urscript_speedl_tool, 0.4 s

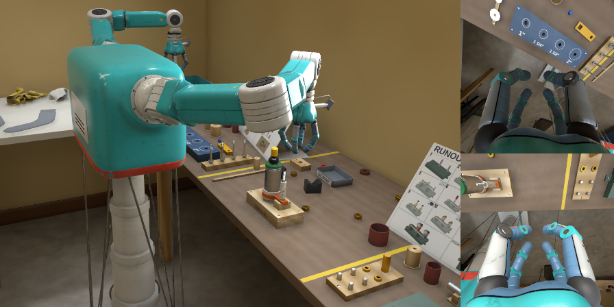R 188 449 1162, 0 100 1, -34 1 -94, 28, tips 0 -21 123, 21 0 123, 0 21 123, -21 0 123. L -221 442 1988, 0 100 0, 98 0 18, 32, tips 0 23 124, 23 0 123, 0 -23 123, -23 0 123. Base. Camera 771, 1 38 93, 100 -3 0

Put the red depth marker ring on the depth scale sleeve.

speedl(in_tool([0.001, 0.000, 0.000, 0.00, 0.00, 0.00]), a=5) # right
rq_move(197) # right
set_thumb([0.000, 0.000, 0.000]) # right
set_index([0.000, 0.000, 0.000]) # right
set_middle([0.000, 0.000, 0.000]) # right
set_ring([0.000, 0.000, 0.000]) # right
speedl(in_tool([-0.001, 0.003, 0.000, -0.01, 0.01, 0.02]), a=5) # left
rq_move(189) # left
set_thumb([0.000, 0.000, 0.000]) # left
set_index([0.000, 0.000, 0.000]) # left
set_middle([0.000, 0.000, 0.000]) # left
set_ring([0.000, 0.000, 0.000]) # left
set_base([0.014, 0.020, -0.566])
